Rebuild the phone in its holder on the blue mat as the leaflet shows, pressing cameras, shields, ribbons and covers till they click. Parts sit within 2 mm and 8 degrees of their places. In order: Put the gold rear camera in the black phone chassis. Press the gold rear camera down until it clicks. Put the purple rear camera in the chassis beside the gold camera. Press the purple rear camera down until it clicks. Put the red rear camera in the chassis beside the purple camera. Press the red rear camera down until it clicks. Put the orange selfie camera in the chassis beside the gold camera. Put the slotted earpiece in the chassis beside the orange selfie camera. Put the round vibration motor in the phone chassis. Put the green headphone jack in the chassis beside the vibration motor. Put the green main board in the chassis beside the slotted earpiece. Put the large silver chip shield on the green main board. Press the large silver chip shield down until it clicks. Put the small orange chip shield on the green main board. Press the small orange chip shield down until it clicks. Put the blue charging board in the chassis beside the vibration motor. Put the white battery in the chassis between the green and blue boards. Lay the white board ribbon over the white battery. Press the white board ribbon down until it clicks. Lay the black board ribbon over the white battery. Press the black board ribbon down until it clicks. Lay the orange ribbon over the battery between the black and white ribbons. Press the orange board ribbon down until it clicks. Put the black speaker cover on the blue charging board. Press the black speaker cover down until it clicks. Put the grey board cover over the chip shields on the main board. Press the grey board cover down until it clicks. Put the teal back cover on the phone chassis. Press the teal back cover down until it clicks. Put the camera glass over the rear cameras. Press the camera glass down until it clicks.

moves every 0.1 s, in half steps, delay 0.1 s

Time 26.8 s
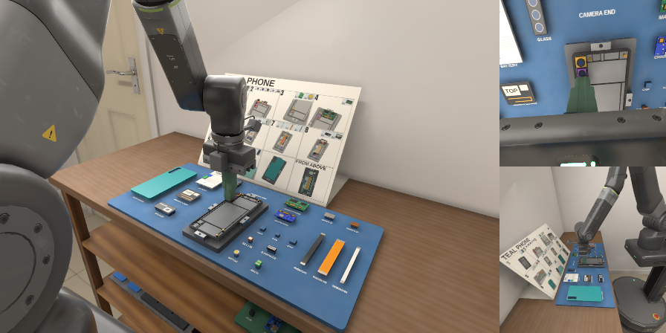C525 R488587391500600500582500443000e465448352

R501490496500502500517
R506486486500518500500
R510490470500538500500
R516494456500560500500
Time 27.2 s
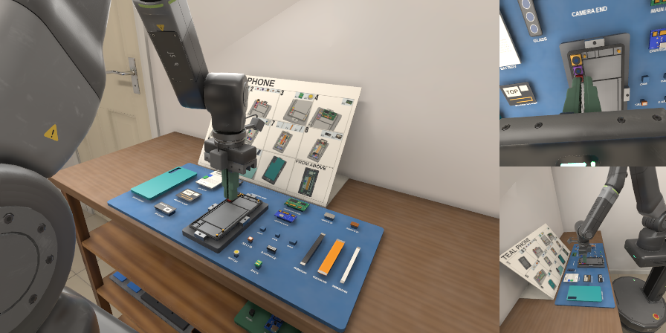C525 R489585389500600500576500435014e465446350

R519496448500576500500
R521498445500580500500
R521500445500580500500
R521502445500582500500
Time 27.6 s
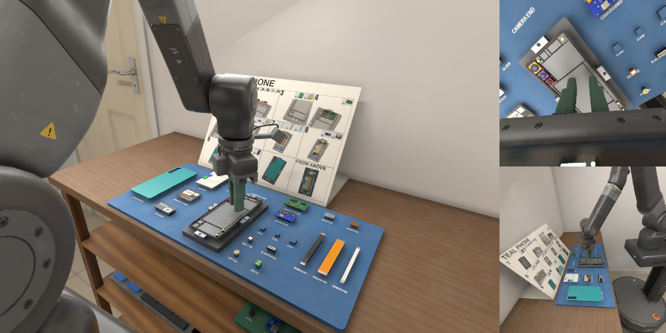C525 R494585378500600500530500404017e468444346

R520502443500582500500
R520502443500582500500
R520504443500578500500
R516512456499562499500
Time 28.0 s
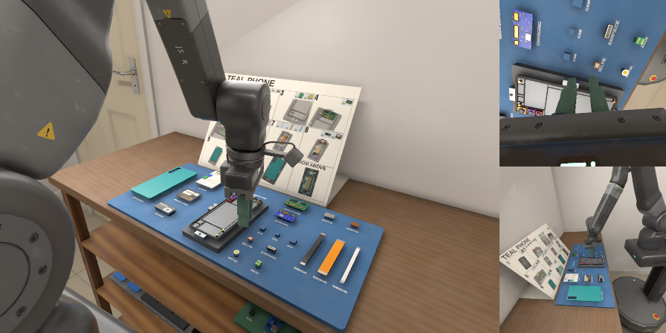C525 R498586366499600500468500405017e472442342

R510520470499542499500
R504516484500522500500
hold
hold
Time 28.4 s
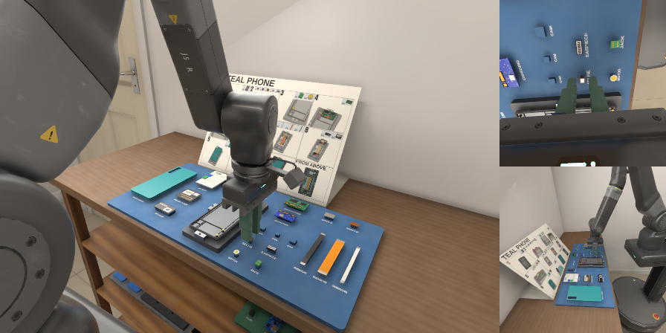C525 R500589360500600500443500418017e476443342

R499500499
hold
R499504499
R500508500
R500510500
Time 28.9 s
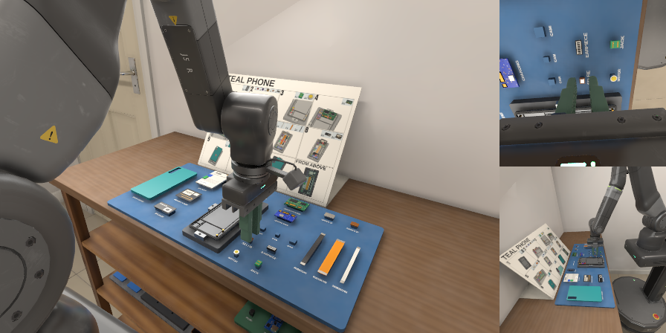C525 R500589360500600500444500417017e476443343

R500508500
hold
hold
R499498499500500500489
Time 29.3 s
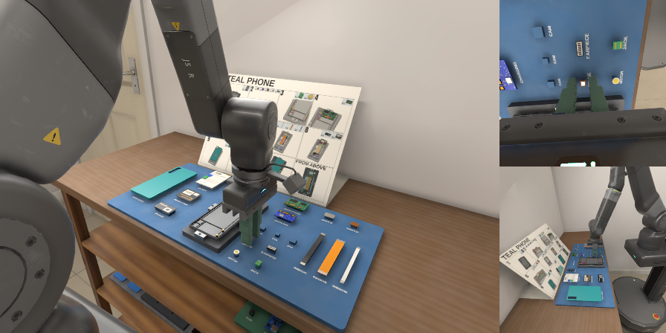C525 R500591361500600500444500417017e477445344

hold
hold
hold
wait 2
R500490497
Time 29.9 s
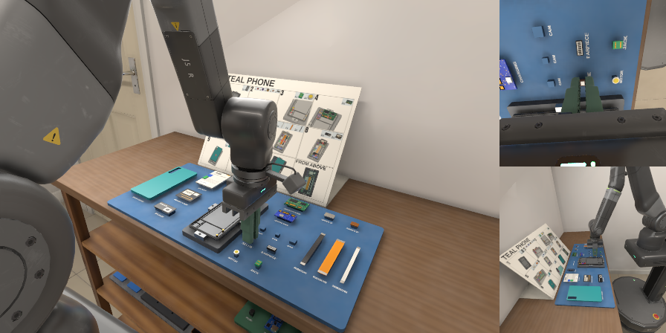C525 R500591361500600500444500417007e476444344

R499478501
R496470521
R496472547
R494482574
